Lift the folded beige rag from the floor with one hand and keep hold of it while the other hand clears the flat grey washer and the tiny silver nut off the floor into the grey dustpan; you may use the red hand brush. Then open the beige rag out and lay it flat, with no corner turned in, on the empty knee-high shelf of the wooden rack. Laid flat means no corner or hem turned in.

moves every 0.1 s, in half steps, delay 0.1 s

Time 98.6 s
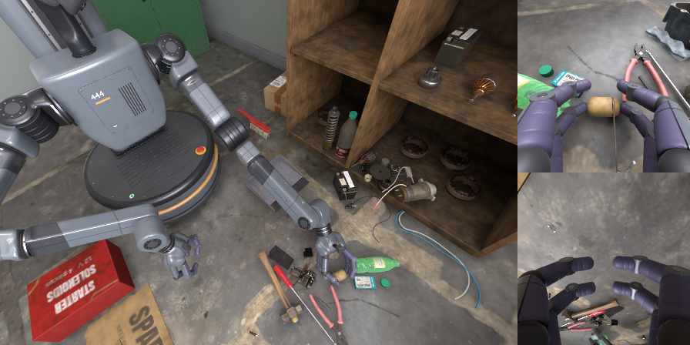C553 R419725321517599500498500600027t522477656i522523656m478523656r478477656e309621300 L558745310531564430409500460041t522530676i522470676m478464676r478536677e461658418

Lm500531490r500469490
Lm500532490r500468489
Lt500510500i500490500m500523492r500477491
Lt500516500i500484500m500516494r500485493
Lm500514494r500487494
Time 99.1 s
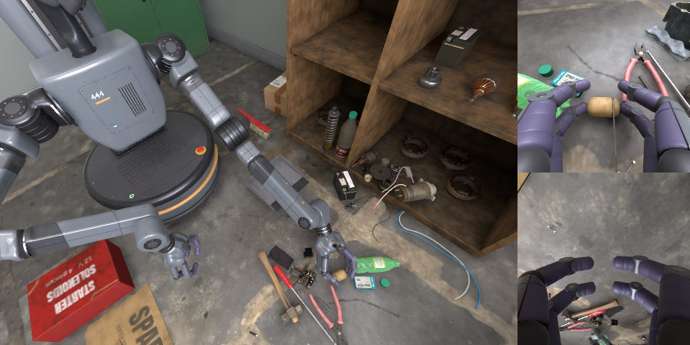C553 R419726321517599500498500600027t522477656i522523656m478523656r478477656e309621300 L558745310531564430409500460050t522535676i522466676m478464676r478536676e461657418

Lm500512495r500488495
Lm500511496r500490497
Lm500509497r500491498
Lm500507498r500493498
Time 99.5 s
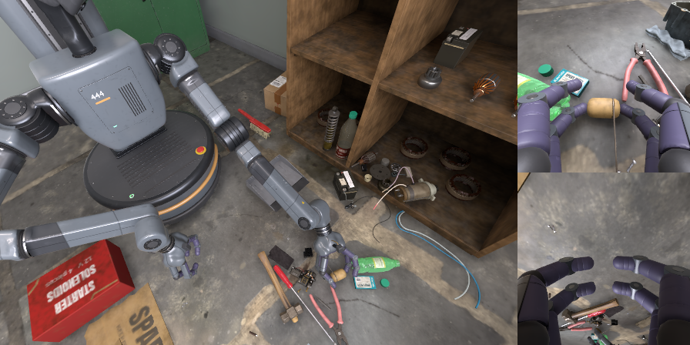C553 R419726321517599500498500600027t522477656i522523656m478523656r478477656e309621300 L558745310531564430409500460072t522546676i522454676m478464674r478537674e461657418

Lm500505499r500495499
Lm500504500r500496500
Lm500502501r500498501
Lm500500501r500499501
Lm500499501r500501501
Lm500498501r500502501
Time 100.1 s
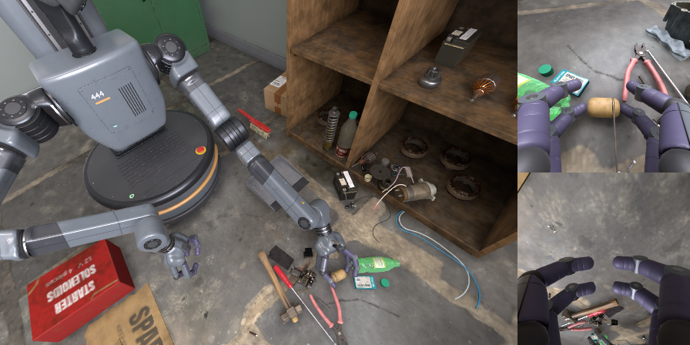C553 R419726321517599500498500600027t522477656i522523656m478523656r478477656e309621300 L558745310531564430409500460072t522546676i522454676m478462675r478538675e461657418

Lm500497501r500504501
Lm500495501r500505501
Lm500494500r500506500
Lm500495500
